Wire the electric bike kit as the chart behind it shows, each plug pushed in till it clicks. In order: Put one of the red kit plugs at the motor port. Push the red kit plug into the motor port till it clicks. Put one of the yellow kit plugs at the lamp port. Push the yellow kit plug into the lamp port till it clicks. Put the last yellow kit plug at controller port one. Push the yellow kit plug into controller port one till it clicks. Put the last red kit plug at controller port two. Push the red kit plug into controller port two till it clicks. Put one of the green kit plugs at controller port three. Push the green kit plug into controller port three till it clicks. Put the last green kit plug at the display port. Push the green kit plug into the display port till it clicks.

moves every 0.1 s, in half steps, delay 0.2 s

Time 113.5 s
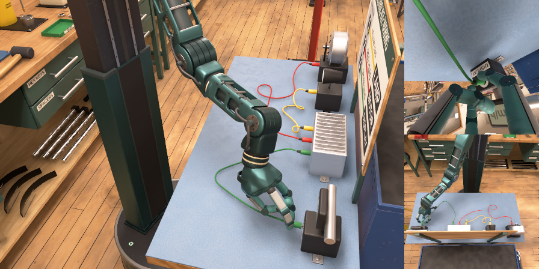C540 R536681386546575453585448500032t500530606i519511652m481511653e488616467

hold
Ri490494498m511494497
Ri485491492m515491492
Ri485492492m515492492
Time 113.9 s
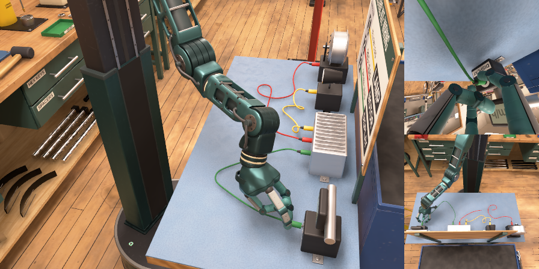C540 R536681386546575453585448500032t500530606i519511652m482510653e488616467

Ri486492491m514492491
Ri486492490m514492490
hold
Rt500499498
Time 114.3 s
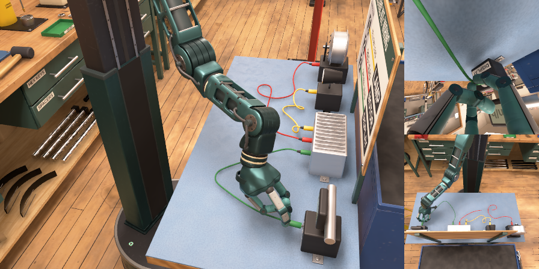C540 R536681386546575453585448500018t500530607i510506649m491505649e488616467

Rt500499497
Ri487493491
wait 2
R504504498
R512506494
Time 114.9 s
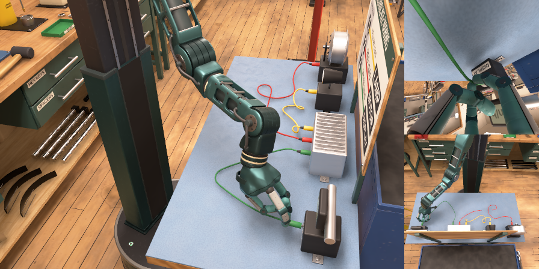C540 R536681386546575453585448500017t500529603i510505648m491505648e488616467

R519502491498500499500
R523498492
R529498491t500501502
R533496492t500500499
